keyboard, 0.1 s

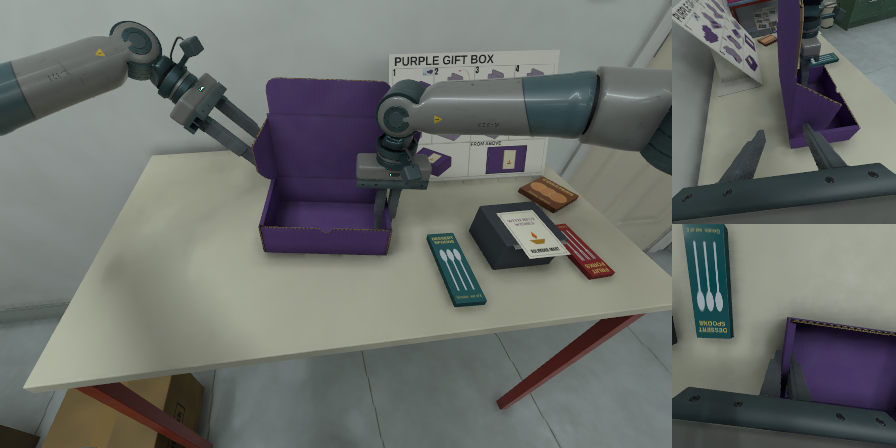R 101 461 460, -2 100 2, -100 -2 2, 9. L -154 336 558, 70 71 -2, -3 1 -100, 69. Base. Head 10 45. Camera 479, 0 71 71, 100 0 0

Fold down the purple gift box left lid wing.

R> x3 L> d6
